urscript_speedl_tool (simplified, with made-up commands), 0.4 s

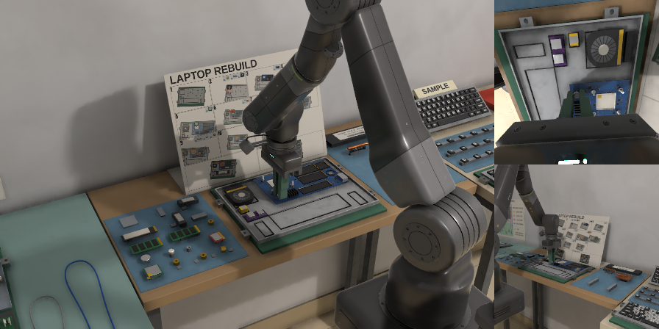R 74 797 1169, 1 100 0, -46 0 89, 11. Base. Camera 835, 0 52 85, 100 1 0

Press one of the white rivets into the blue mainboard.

speedl(in_tool([0.001, 0.003, 0.016, -0.01, 0.00, 0.00]), a=5)
rq_move(255)
set_base([0.000, 0.000, 0.000])
